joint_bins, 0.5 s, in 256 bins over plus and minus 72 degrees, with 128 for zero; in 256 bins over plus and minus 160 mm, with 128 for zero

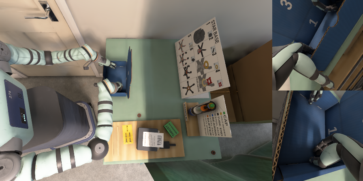R joints 75 25 -73 85 73 -85 68, 517 13 19, -12 -24 -96, 83 50 -23, 16, tips 12 25 104, 18 53 105, 3 53 105. L joints 24 20 -11 110 50 -101 26, 506 200 20, 4 17 -98, -89 45 4, 81, tips 13 10 103, 18 -87 105, 4 -90 105. Torso joints 225. Base. Camera 493 -245 930, 15 24 -96, 94 -33 7

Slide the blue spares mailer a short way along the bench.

127 126 132 120 123 142 116 98 129 130 128 128 128 128 128 128 128 132 123 129 123 130 128 132 255 128 128 128 128 128 128 127 128 128 128 128 128 128
